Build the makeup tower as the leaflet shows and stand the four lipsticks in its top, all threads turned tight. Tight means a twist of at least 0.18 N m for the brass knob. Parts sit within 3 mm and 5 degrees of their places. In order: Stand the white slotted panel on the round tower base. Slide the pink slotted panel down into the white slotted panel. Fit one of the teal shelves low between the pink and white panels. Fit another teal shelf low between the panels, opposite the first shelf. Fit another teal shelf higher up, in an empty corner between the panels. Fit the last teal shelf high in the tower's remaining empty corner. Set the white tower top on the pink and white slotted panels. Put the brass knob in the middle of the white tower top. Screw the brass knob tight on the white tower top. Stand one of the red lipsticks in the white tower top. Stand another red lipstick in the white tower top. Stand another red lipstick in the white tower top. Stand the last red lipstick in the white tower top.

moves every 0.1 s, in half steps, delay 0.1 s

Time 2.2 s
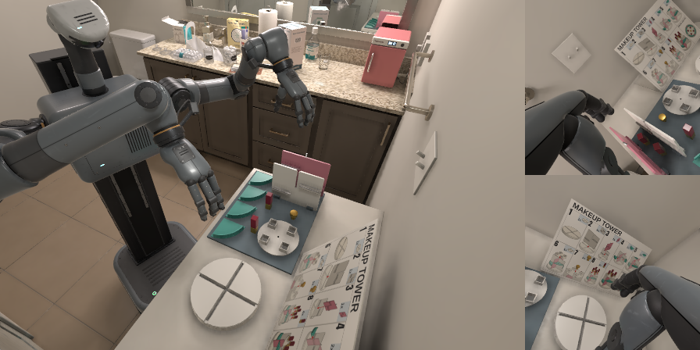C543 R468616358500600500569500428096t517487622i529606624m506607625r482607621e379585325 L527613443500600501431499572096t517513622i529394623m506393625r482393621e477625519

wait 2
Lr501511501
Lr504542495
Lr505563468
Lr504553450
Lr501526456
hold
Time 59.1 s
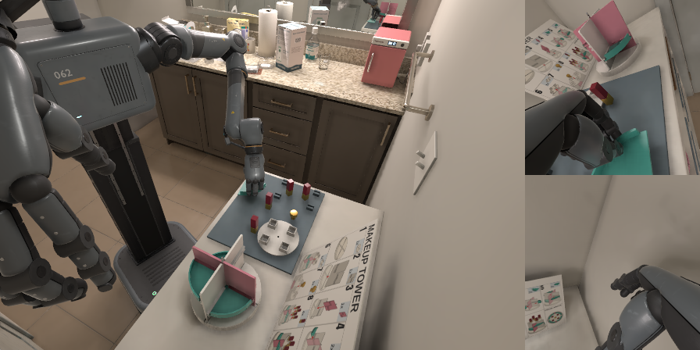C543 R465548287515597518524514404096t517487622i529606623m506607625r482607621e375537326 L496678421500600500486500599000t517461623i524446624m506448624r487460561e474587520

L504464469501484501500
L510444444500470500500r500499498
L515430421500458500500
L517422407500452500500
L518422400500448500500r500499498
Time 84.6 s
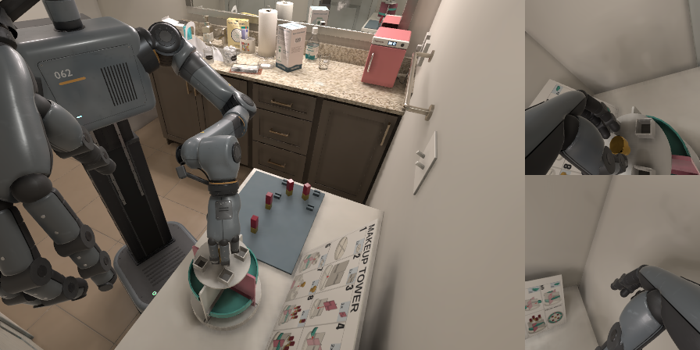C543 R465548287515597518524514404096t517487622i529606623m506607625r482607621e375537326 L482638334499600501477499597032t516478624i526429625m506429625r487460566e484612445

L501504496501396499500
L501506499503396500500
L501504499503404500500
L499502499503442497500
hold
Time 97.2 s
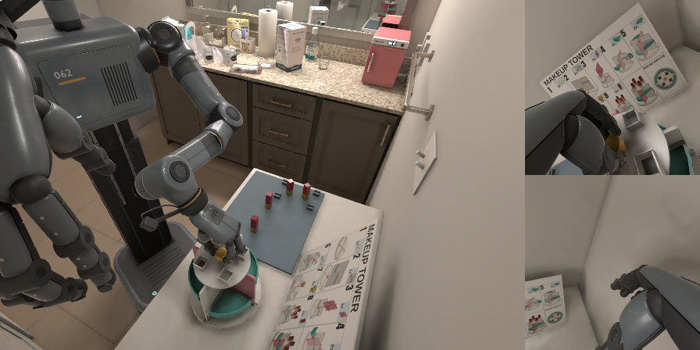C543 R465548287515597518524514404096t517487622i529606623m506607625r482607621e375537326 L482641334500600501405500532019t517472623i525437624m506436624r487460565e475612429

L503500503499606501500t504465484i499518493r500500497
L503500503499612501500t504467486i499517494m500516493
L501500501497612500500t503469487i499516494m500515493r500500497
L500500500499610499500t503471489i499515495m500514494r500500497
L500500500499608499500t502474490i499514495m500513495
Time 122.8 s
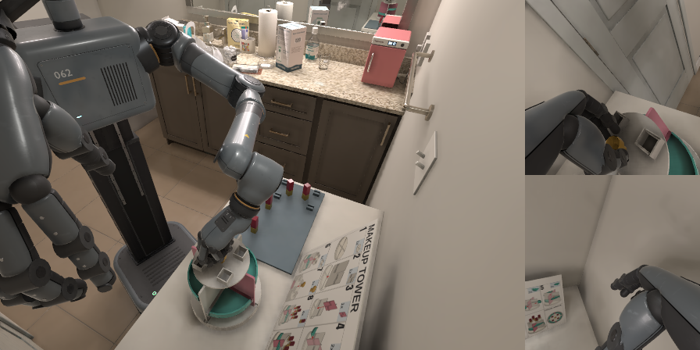C543 R465548287515597518524514404096t517487622i529606623m506607625r482607621e375537326 L481641335500600500578500562025t521474623i525432624m506432624r486457557e491591435

L500462500t497504500r500501505
L501460501t498500500r500501505
L501472501r500501505
Lm500500501
hold
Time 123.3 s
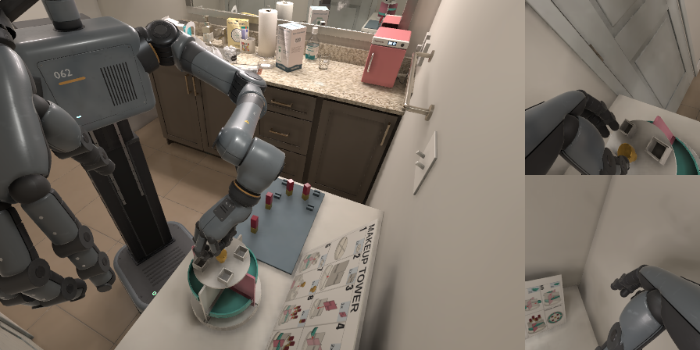C543 R465548287515597518524514404096t517487622i529606623m506607625r482607621e375537326 L481632335500600500578500562037t517480623i526427624m506427624r487459565e493588435

hold
Lt499501501i500498501m500501500
Lt499508502i501490503m500509495
Lt500519501i502479502m500525477
Lt500527499i502474499m500526463
Lt500525497i502478497m500519459
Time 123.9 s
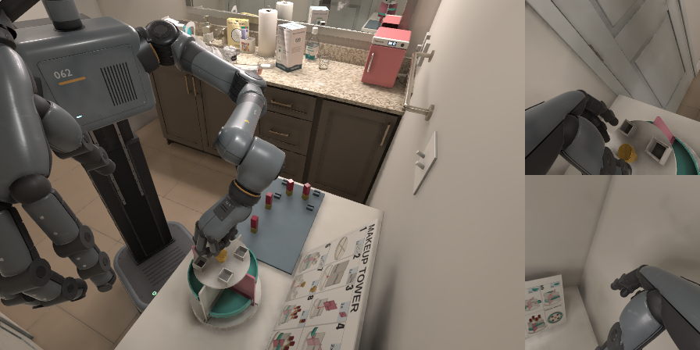C543 R465548287515597518524514404096t517487622i529606623m506607625r482607621e375537326 L481632335500600500578500562047t517492625i527412627m506445611r487459566e492588435

Lt500516497m500507475
Lm500501488
Lm500500495
hold
L503494511500496500500t500495502i499506501e509492514
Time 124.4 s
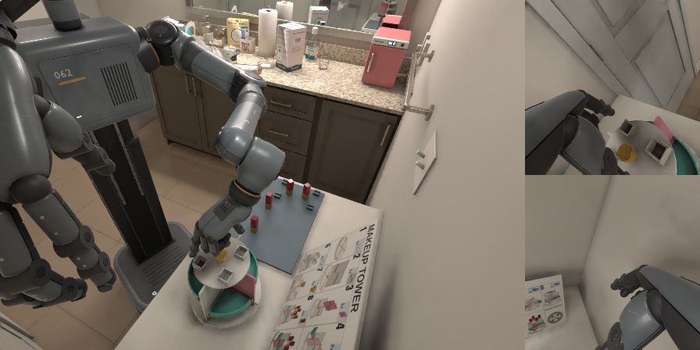C543 R465548287515597518524514404096t517487622i529606623m506607625r482607621e375537326 L481632335500600500578500562070t517512622i529396624m506456576r487459566e492588435

L510488528500490500500t500490502i499511501
L523496558500478500500t500490501i499510500
L535516592501466501500t500489500i499507499
L544540615501458501500t500489500i499507499
L545554620500456500500t500488500i499511500
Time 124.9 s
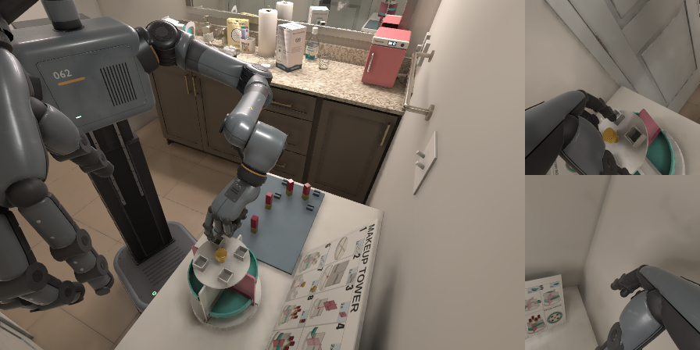C543 R465548286515597518524514404096t517487622i529606623m506607625r482607621e375537326 L487633349500600500565500576050t517500624i528409625m506456575r487459566e497589450

L544566618500456500500t500487500i499511500
L541574610501458501500t500489500i499511500e486490628
L537582599501460501500t500498500i500503500e481486604
L534590590500464500500t501487499i499514498m500500498r500500498
L526586570500474500500t500499500i500503500m500500499r500501500
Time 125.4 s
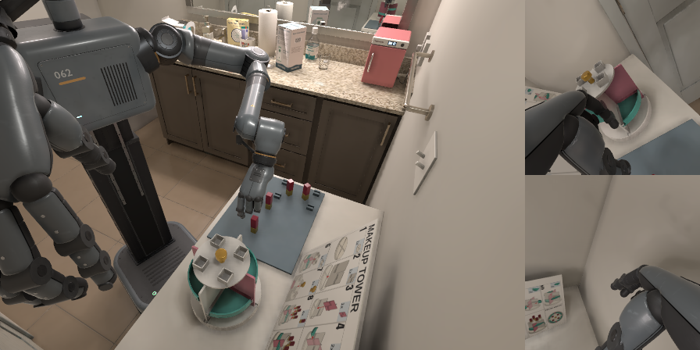C543 R465548287515597518524514404096t517487622i529606623m506607625r482607621e375537326 L498653379500600500530500595030t517486624i526423625m506456575r487459566e496588486

L516572542500484500500t500498500r500500501
L508550518t499501500m500500501
L502522504
Lt500499500
hold
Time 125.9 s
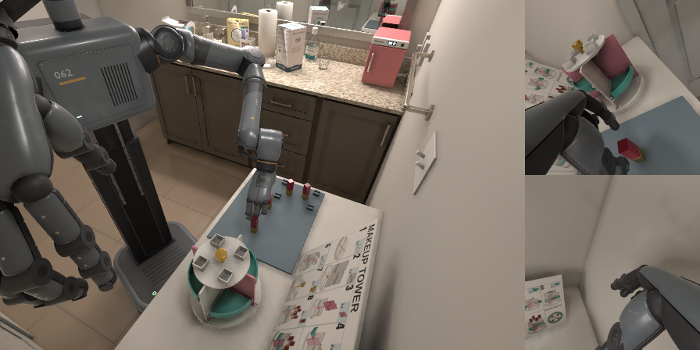C543 R465548287515597518524514404096t517487622i529606623m506607625r482607621e375537326 L501666388500600500520500598023t516481623i526426625m506456575r487459567e492591494

hold
L500500500
L500504500t500497500i500504500
L501514499t500495500i499506500
L504526496t500495500
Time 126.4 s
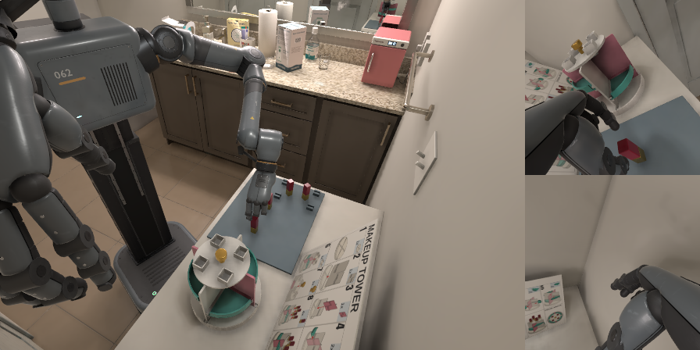C543 R465548287515597518524514404096t517487622i529606623m506607625r482607621e375537326 L501667388500600500521500598021t517480624i526428625m506456575r487459567e492591494

L504534496t500496500i499506500
L503534500t500496500i499506500
L501526501t500496500i499506500
L500516500t500496500i499506500
Lt500496500i499506500
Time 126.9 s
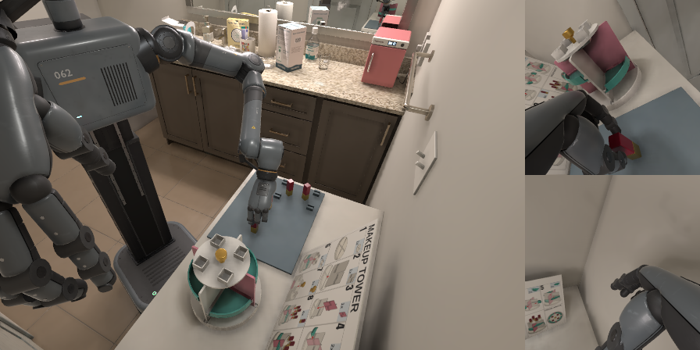C543 R465548287515597518524514404096t517487622i529606623m506607625r482607621e375537326 L502675387500600500521500598010t517474624i525437625m506456575r487459567e491595492

L500502500t500496500i499506500
Lt500499500i500503499
Lt501495499i500506498m500500499r500500499
Lt501491497i499509496m500500497r500500497
L500498500t501489497i499511496
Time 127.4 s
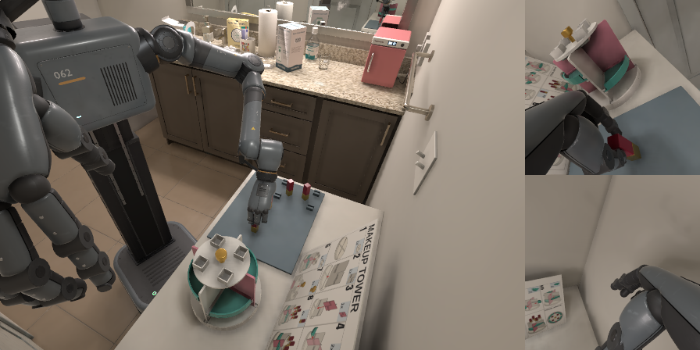C543 R465548287515597518524514404096t517487622i529606623m506607625r482607621e375537326 L502675387500600500521500598007t517472624i525441625m506456575r487459567e491596491

L500490500m500500497r500500497
L500476500t502489497i499511496m500500497r500500497
L500462500m500500497r500500497
L499454501m500500497r500500497
L499470501
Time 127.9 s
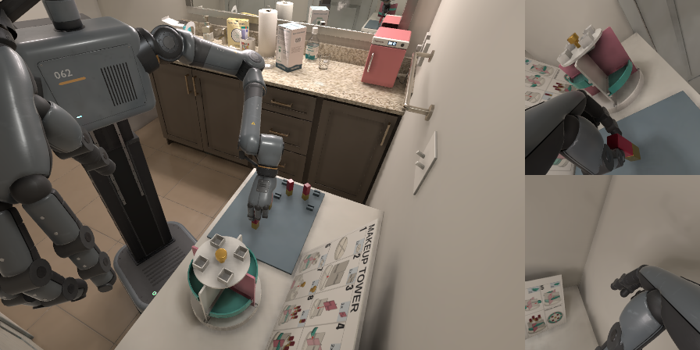C543 R465548287515597518524514404096t517487622i529606623m506607625r482607621e375537326 L502669387500600500521500598005t516471623i525441625m506456570r487459562e492594492

Lm500500497r500500497
L500500500
hold
L500496500t503489498m500500497r500499498
L500476497
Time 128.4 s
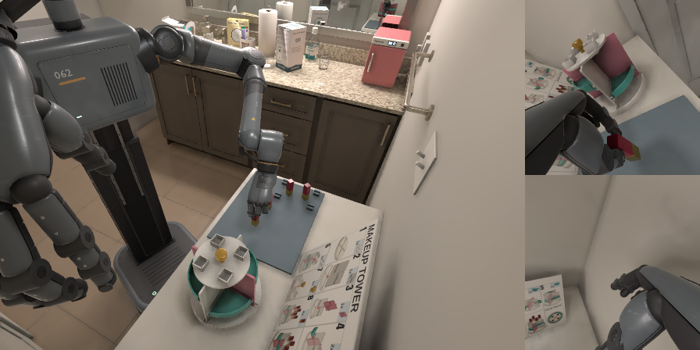C543 R465548287515597518524514404096t517487622i529606623m506607625r482607621e375537326 L502667387500600500520500598005t516471623i525441625m506456566r487459558e492591493

L498450490
L493422472m500499499r500499499
L486402453
L483396433501502501500
L479398419
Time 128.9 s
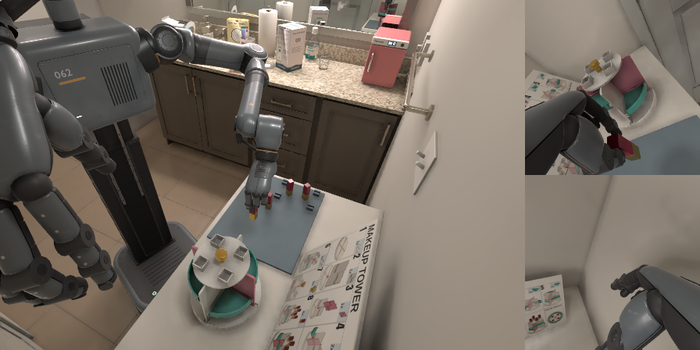C543 R465548287515597518524514404096t517487622i529606623m506607625r482607621e375537326 L500649380500600500520500598006t516471624i525441625m506455563r486458556e494587491

L476406408500502500500
L477414403
L474420395500502500500e515490395
L472430391
L472442385500502500500
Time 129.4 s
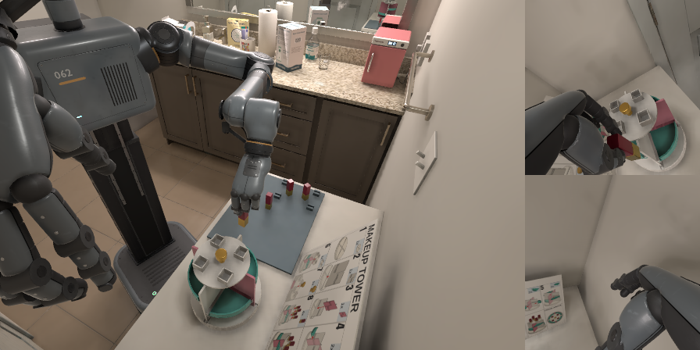C543 R465548287515597518524514404096t517487622i529606623m506607625r482607621e375537326 L494625353500600501522500598006t516471624i525441625m506455563r486458556e500586468

L470456381
L472486388499502499500
L476516402
L486540438
L493548472
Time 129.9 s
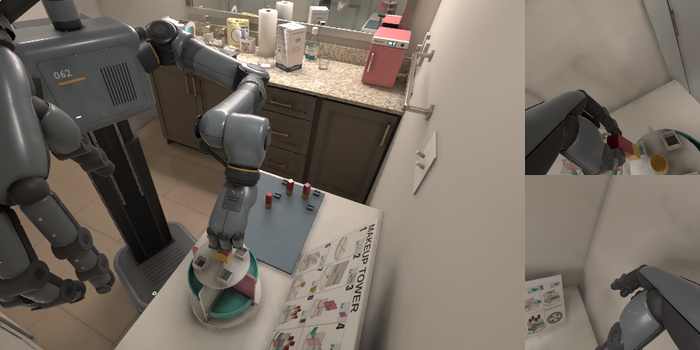C543 R465548286515597518524514404096t517487622i529606623m506607625r482607621e375537326 L487620324500600501524499597006t516471624i525441625m506455563r486458556e495584437

L500534494497500500500
hold
Lt504489497
hold
hold
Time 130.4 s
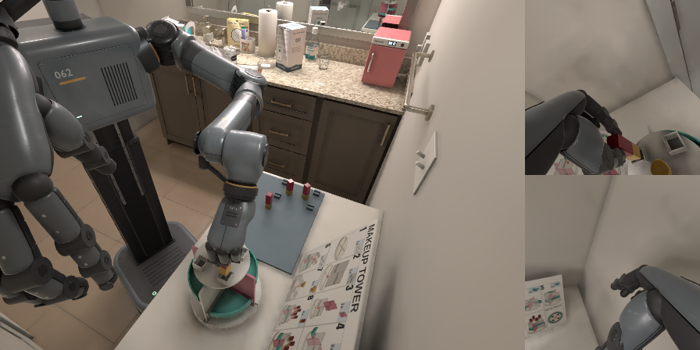C543 R465548287515597518524514404096t517487622i529606623m506607625r482607621e375537326 L487626323500600500524500597006t516471624i525441625m506455563r486458556e493587434

L500500497501494499500
L500502494503490497500
L498506496
L499510499
L500514500
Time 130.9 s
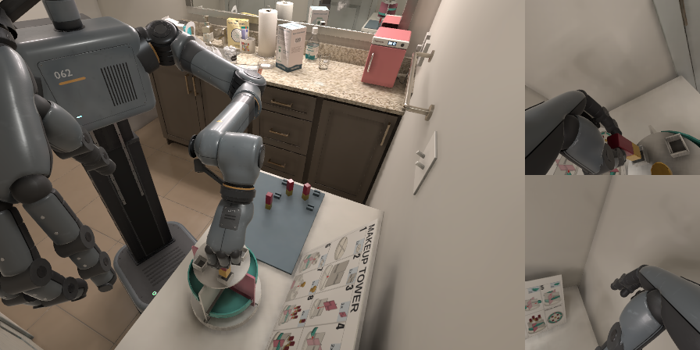C543 R465548287515597518524514404096t517487622i529606623m506607625r482607621e375537326 L486627322501600502519498598006t517471624i525441625m506455563r486458556e492587433

L500516500
L500518500
L500520500
L500518500
L500514500
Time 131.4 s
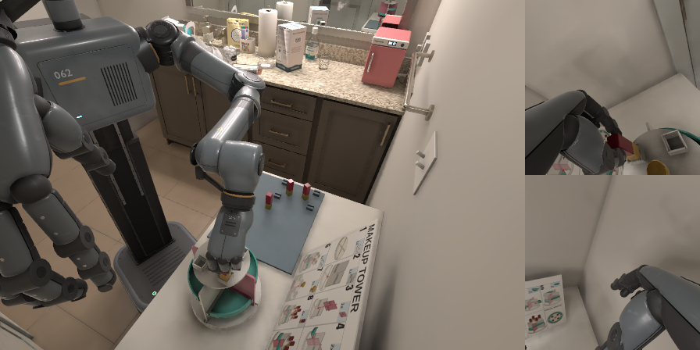C543 R465548287515597518524514404096t517487622i529606623m506607625r482607621e375537326 L486632322501600502519498598006t517471624i525441625m506455563r486458556e492589433

hold
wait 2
Lt501494499i499506498
Lt501500500i500501500
L500498500t500501500i500499500
Lt500502500i500498500
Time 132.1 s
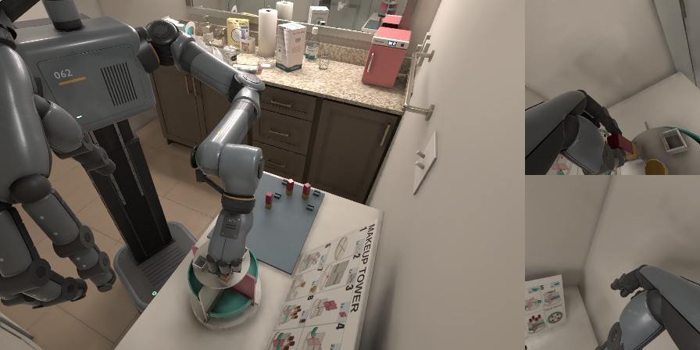C543 R465548287515597518524514404096t517487622i529606623m506607625r482607621e375537326 L486633322501600501519498598007t517472624i525441625m506455563r486458556e491589433

L500498500t500502500i500498500
L499492501t500503500i500497500
L499476501t500507500i501490500m500501504r500501504
L502460504t500509500i501488500m500500506r500502506
L507446522t500506500m500500506r500502507e518472519
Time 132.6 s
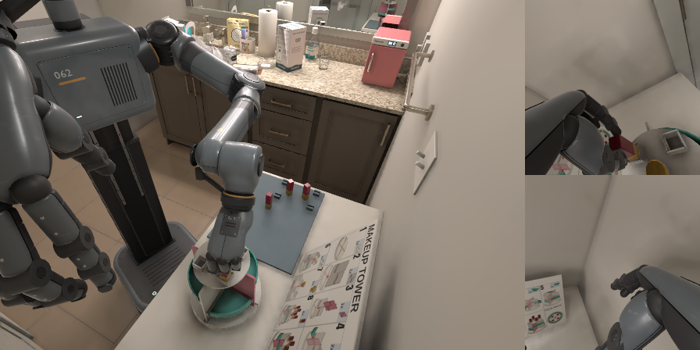C543 R465548287515597518524514404096t517487622i529606623m506607625r482607621e375537326 L486631322501600501519498598014t517476624i525436625m506455564r487458557e492589433

L514444547m500500506r500501506
L526466581m500500505r500500504
L533498609500502500500m500501504r500500503
L538524621m500500503
L535540622500502503500
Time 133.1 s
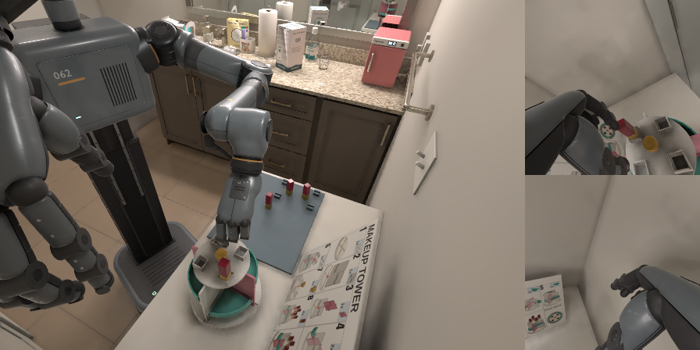C543 R465548286516597518524514404096t517487622i529606623m506607625r482607621e375537326 L491621337502600501520499598024t517482624i526426625m506456573r487460566e498585449

L534550617m500500501
L534554615501502501500e494490616
L534558612
L534562612501502501500
L533564609
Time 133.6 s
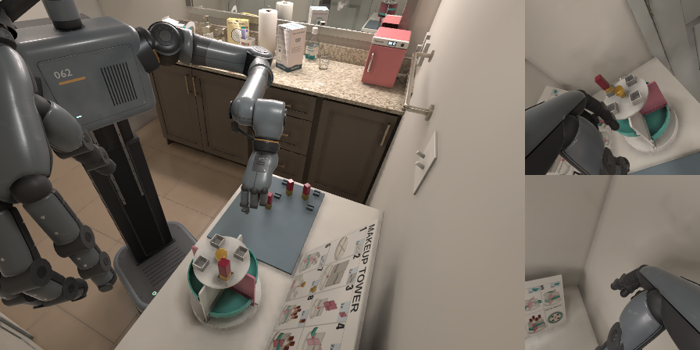C543 R465548287515597518524514404096t517487622i529606623m506607625r482607621e375537326 L501634369501600500521499598024t517482624i526426625m506456575r487460567e498584481

L533568609499502501500
L530572606
L529572602500502500500
L530574595
L527572584501502501500e484486529
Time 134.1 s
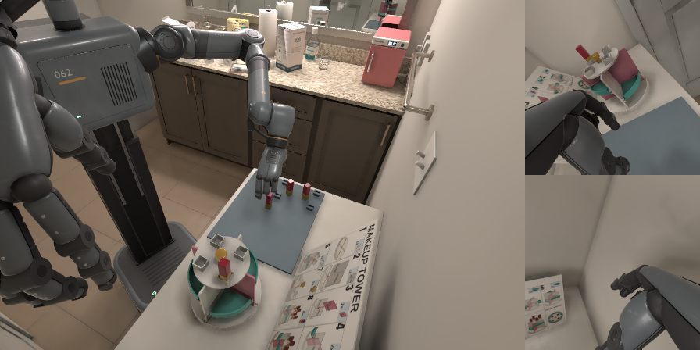C543 R465548287515597518524514404096t517487622i529606623m506607625r482607621e375537326 L509652398500600500523500597024t517482624i526426625m506456575r487460567e491578502

L520562564
L512546538
L504528517
L502508504
L500500500
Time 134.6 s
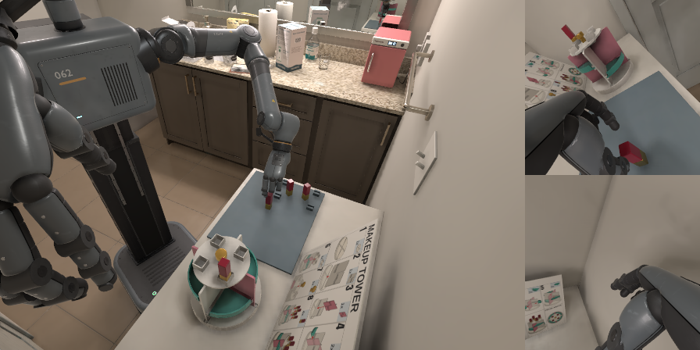C543 R465548287515597518524514404096t517487622i529606623m506607625r482607621e375537326 L513666413500600500524500597024t517482624i526426625m506456575r487460567e488577506

hold
L500502500t500497500i500504500
L501512501500498500500t500494500i499506500
L506524503500496500500i499507500
L504532501t500495500i499507500
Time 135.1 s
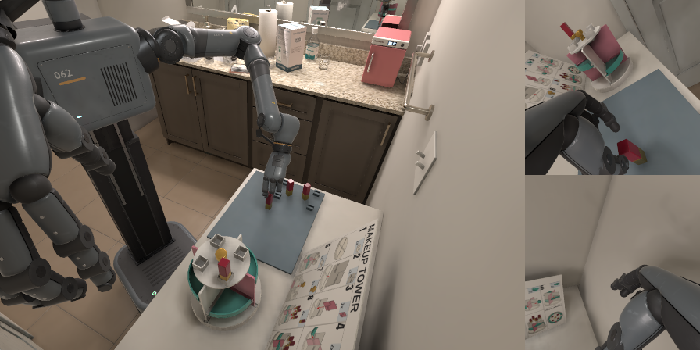C543 R465548287515597518524514404096t517487622i529606623m506607625r482607621e375537326 L514668413500600500523500597018t517479624i526430625m506456575r487460567e488578506

L501534501t500496500i499507500
L500526500t500495500i499507500
L500516500t500495500i499507500
L500506500499498499500t500495500i499507500
Lt500499500i500503499
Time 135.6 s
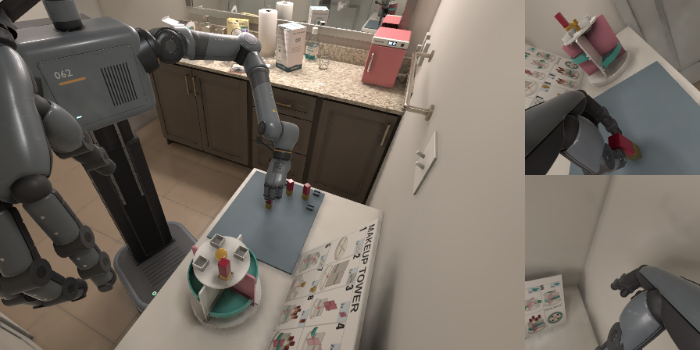C543 R465548287515597518524514404096t517487622i529606623m506607625r482607621e375537326 L514675413500600500522500598008t517472624i525440626m506456575r487460567e488583505

L500502500500500500500t501496499i500506498m500500499
Lt501491498i499509496m500500497r500500497
Lt502488497i499511496
L500498500m500500497r500500497
L499490501t502488497i499512496m500500497r500500497
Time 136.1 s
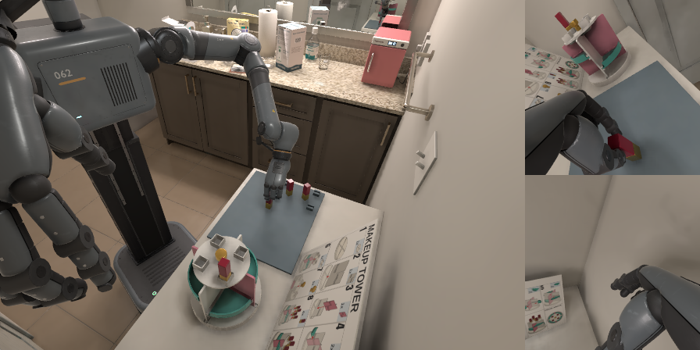C543 R465548287515597518524514404096t517487622i529606623m506607625r482607621e375537326 L514675413500600500522500598006t516472624i524442625m506456572r487460564e488583505

L500478500m500500497r500500497
L500462500m500500497r500500497
L500454500
L499468501m500500497r500500497
hold
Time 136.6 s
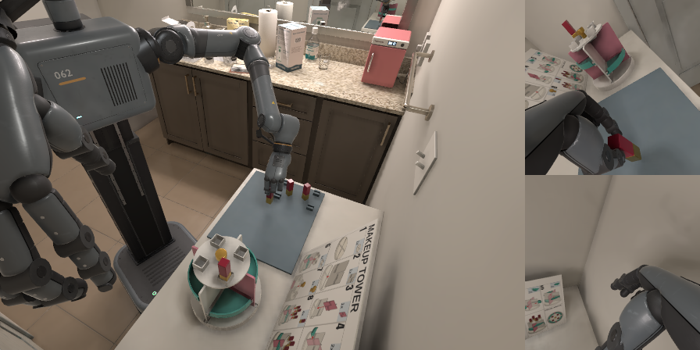C543 R465548287515597518524514404096t517487622i529606623m506607625r482607621e375537326 L514667413500600500522500598006t515471624i524442625m506456568r487460560e488578507

hold
Lt503489497m500500497r500499499
L499496499
L492482485
L483464468m500499499r500499499
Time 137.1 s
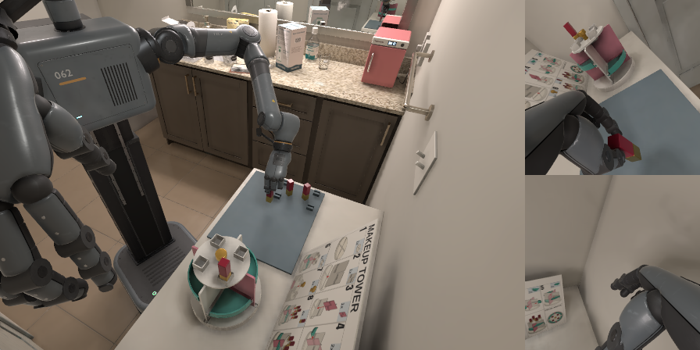C543 R465548287515597518524514404096t517487622i529606623m506607625r482607621e375537326 L514666413500600500522500598006t516471623i524442625m506456564r487459558e488577507

L470446443
L460434423
L452426407500502500500
L449424405
L449424402
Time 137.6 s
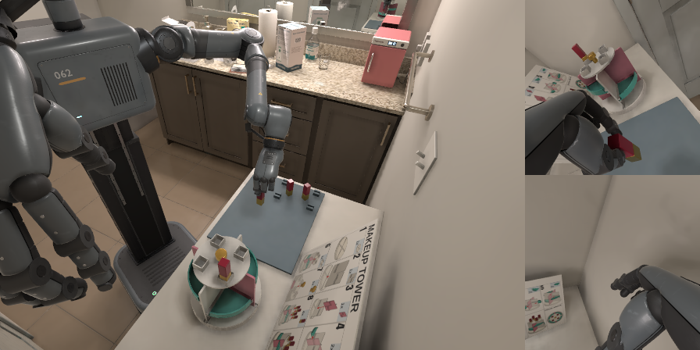C543 R465548287515597518524514404096t517487622i529606623m506607625r482607621e375537326 L504650394500600500522500597006t516471623i524442625m506455564r487458557e491578501

L447426401e526524429
L446428399e526524418
L446432396e524520405
L446436396500502500500e519518396
L445438394t504489497r500499500
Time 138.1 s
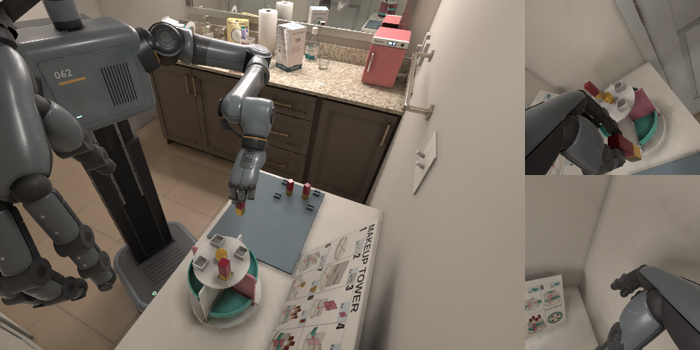C543 R465548287515597518524514404096t517487622i529606623m506607625r482607621e375537326 L490631366500600500522500597006t516471623i524442625m506455564r487458557e498585481

L444444392
L442454391
L444474395
L450498406
L466522436
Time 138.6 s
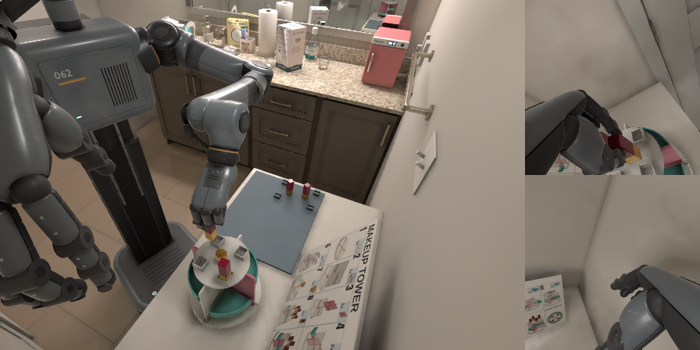C543 R465548287515597518524514404096t517487622i529606623m506607625r482607621e375537326 L476620337500600501523499597006t517472623i524442625m506455564r486457557e498587450

L483538468
L497530492
hold
hold
hold
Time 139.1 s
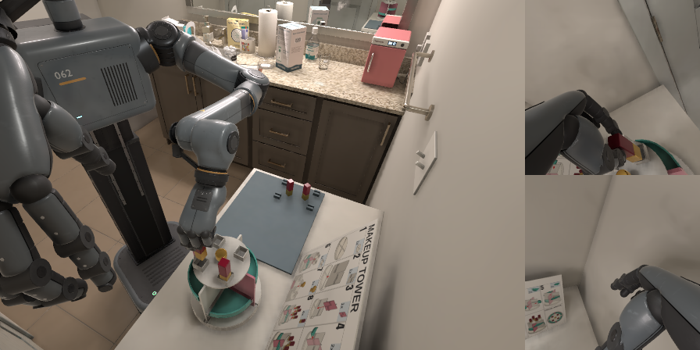C543 R465548287515597518524514404096t517487622i529606623m506607625r482607621e375537326 L472626331500600500523500597006t517472623i524442625m506455564r486457557e495589441

L497504494499502501500
L494508489499504501500
L495510493
L499510499
L499514501
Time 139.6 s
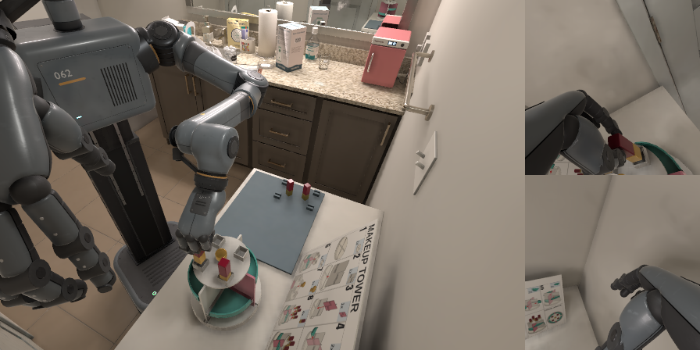C543 R465548287515597518524514404096t517487622i529606623m506607625r482607621e375537326 L472627329499600499525501597006t517472623i524442625m506455564r486457557e494590440

L500516500
L500518500
L500518500
L500518500
L500514500
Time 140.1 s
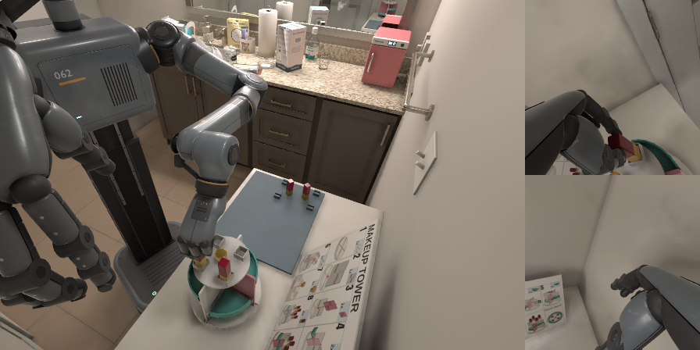C543 R465548287515597518524514404096t517487622i529606623m506607625r482607621e375537326 L471632329499600500525501597006t517472623i524442625m506455564r486457557e494592440

hold
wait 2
Lt501494499i499506498
L500498500t499500500i500501500
Lt500501500i500499500
Lt500502500i500498500
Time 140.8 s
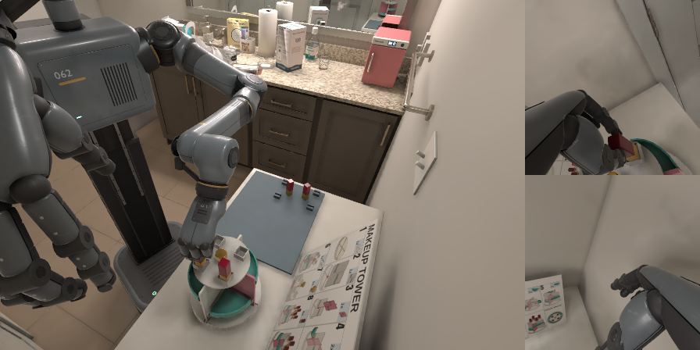C543 R465548287515597518524514404096t517487622i529606623m506607625r482607621e375537326 L471633329499600499525501597008t516473624i525441626m506455564r486457557e493593441

L500498500t501502500i500498500
L500492500t500503500i500497500
L501476501t501507500i501489500m500501504r500501504
L503458506500502500500t500510500i501487499m500500506r500501505
L514446526500504500500t500507500m500500506r500501505
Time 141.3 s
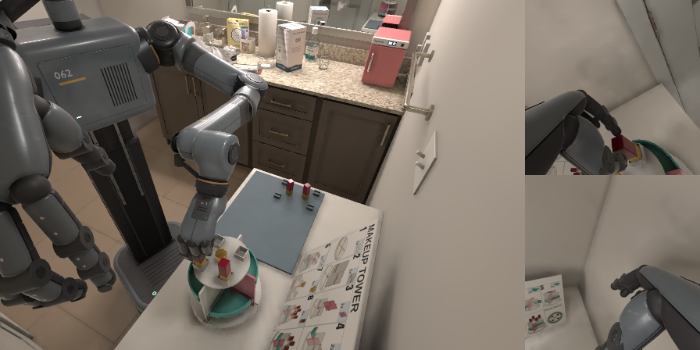C543 R465548287515597518524514404096t517487622i529606623m506607625r482607621e375537326 L472630330499600499525501597017t517478624i525434626m506456565r487458559e494592441

L529446551500508500500t500502500m500500506r500501505e523470546
L551468581500512500500m500500505r500501505e528472577
L566496603500516500500m500501504r500501504e523484599
L572518614500518500500
L572528614503520500500
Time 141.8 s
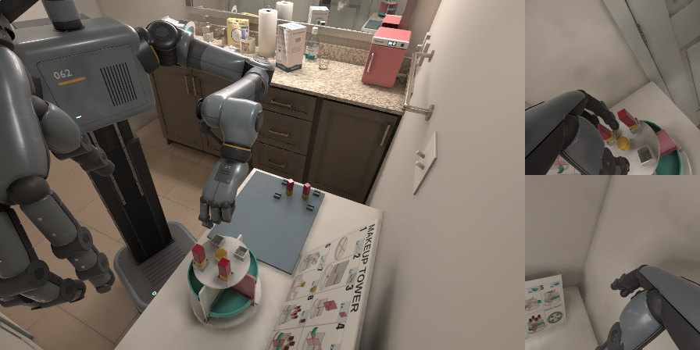C543 R465548287515597518524514404096t517487622i529606623m506607625r482607621e375537326 L483622348500600499535501594024t517482624i526426625m506456574r487459566e499586456

L569538611503520500500m500500501
L567544607501518501500
L569550609500518500500
L569550609501518499500
L567554607503516500500e484482562
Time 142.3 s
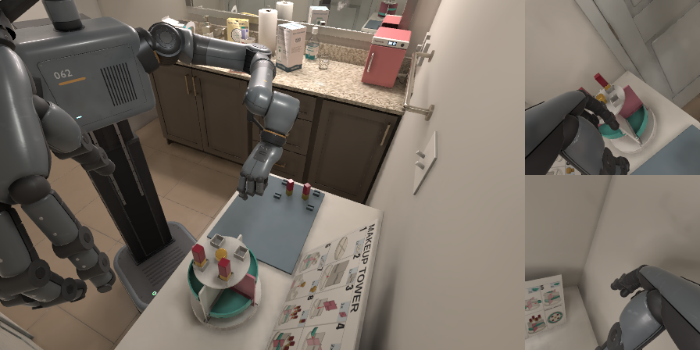C543 R465548287515597518524514404096t517487622i529606623m506607625r482607621e375537326 L501632378500600499550501586024t517482624i526426625m506456575r487460566e498584482

L569556606501516501500
L566558603500518500500
L564560602501518499500
L564564602501516499500
L564564599501516499500
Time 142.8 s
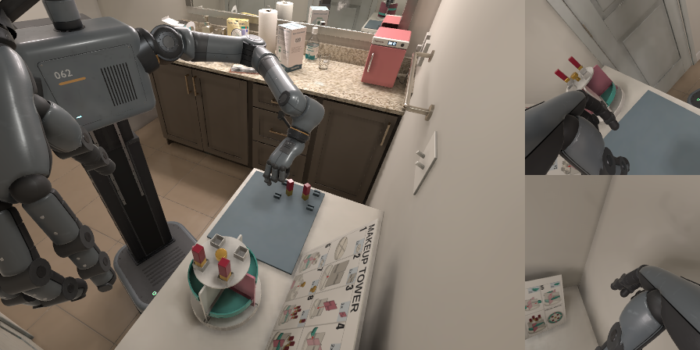C543 R465548287515597518524514404096t517487622i529606623m506607625r482607621e375537326 L519648406500600499563500578024t517482624i526426625m506456575r487460566e493581496

L561566593501516499500e496516502
L555568585501514501500e497522494
L538560562500510500500e500522492
L524548538501506499500
L511526518
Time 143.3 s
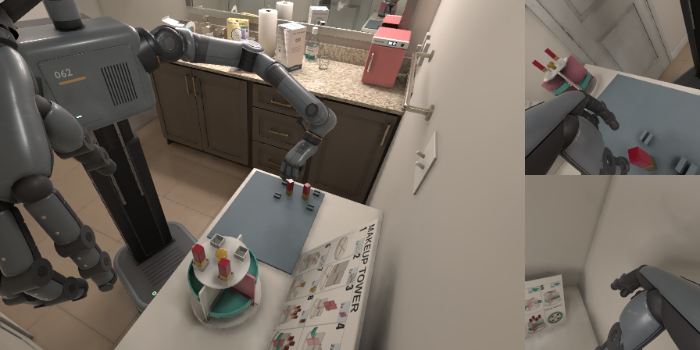C543 R466548287515597518524514404096t517487622i529606623m506607625r482607621e375537326 L533664428500600499572501570024t517482624i526426625m506456575r487460566e492586498

L503508506501502499500
hold
hold
L500510500t500497500i500502500
L500524503t500495500i499504500
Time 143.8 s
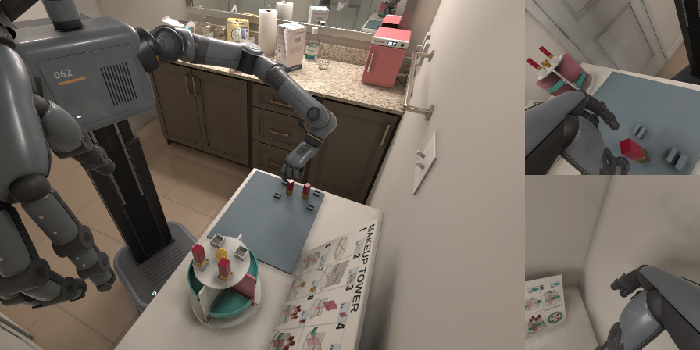C543 R465548287515597518524514404096t517487622i529606623m506607625r482607621e375537326 L534667430500600500573500569024t517482624i526426625m506456575r487460566e492588497

L500532503t500495500
L500532503t500495500i500504500
L499526501t500496500i500504500
L497518500t500496500i500504500
L500508500t500496500i500504500
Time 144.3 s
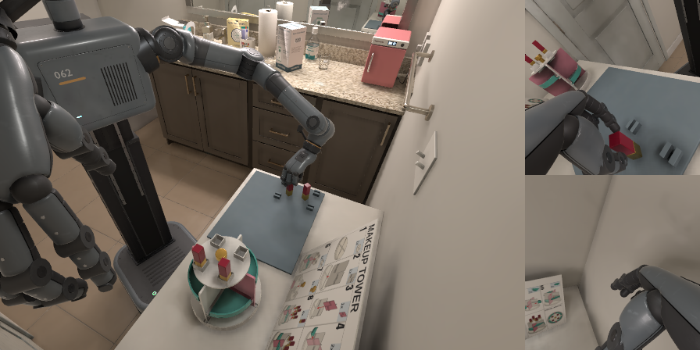C543 R465548287515597518524514404096t517487622i529606623m506607625r482607621e375537326 L534674430500600500573500569014t517475624i525432625m506456575r487460566e491592495

Lt500496500i500504500
Lt500496500i500504500
Lt500495500i500504500
Lt500495500i500504500
Lt500499500i500501500
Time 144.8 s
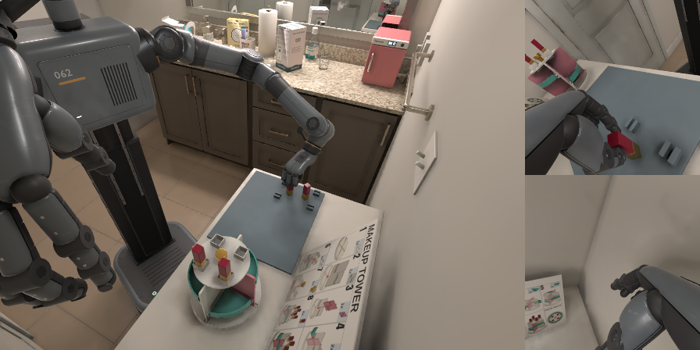C543 R465548287515597518524514404096t517487622i529606623m506607625r482607621e375537326 L534675430500600500573500569006t517470624i525437625m506456575r487460566e491592494

Lt501496499i500504499m500500499
L500498500t501492497i499508497m500500497r500500497
L500490500t501490497i499510497
L500478500i499510497m500500497r500500497
L499462501t502490498i499510497m500500497r500500497
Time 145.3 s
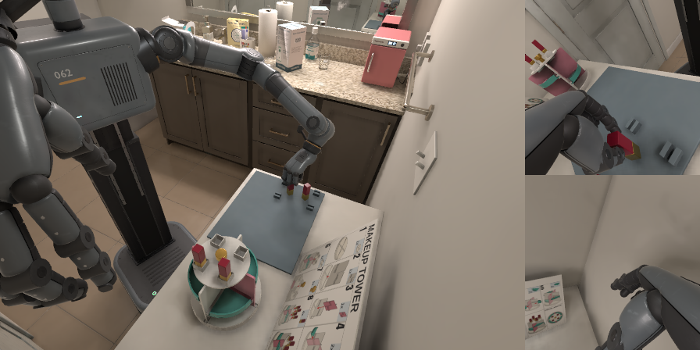C543 R465548287515597518524514404096t517487622i529606623m506607625r482607621e375537326 L534673430500600500573500569004t516468623i525438625m506456572r487460564e491592495

L499454501m500500497r500500497
L499466501m500500497
Lm500500497r500500497
hold
Lt503490497m500500497r500499497
